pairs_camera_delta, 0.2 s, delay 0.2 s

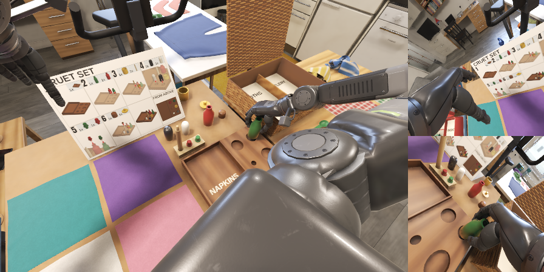R 200 -35 678, -3 59 80, -77 -52 36, 34, tips 15 22 124, 24 72 125, 6 70 125, -10 43 56, -22 42 51. L -346 -107 396, -3 60 80, 72 57 -40, 96, tips 15 12 123, 21 -106 124, 4 -106 125, -13 -107 122, -28 -104 102. Base. Head -46 52. Camera 609, 3 -60 -80

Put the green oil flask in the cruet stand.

R: position x=-1 y=+1 z=+2 grip=-15 thumb thumb_x=+2 thumb_y=+23 thumb_z=-6 index index_x=-2 index_y=-13 index_z=-3 middle middle_x=+0 middle_y=-10 middle_z=-4 ring ring_x=+0 ring_y=+0 ring_z=+0 little little_x=+1 little_y=-1 little_z=+1 | L: position x=+0 y=+0 z=+0 rotation rx=-0.1 ry=+0.0 rz=+0.0 | base forward=+0 left=+0 turn_left=+0.0
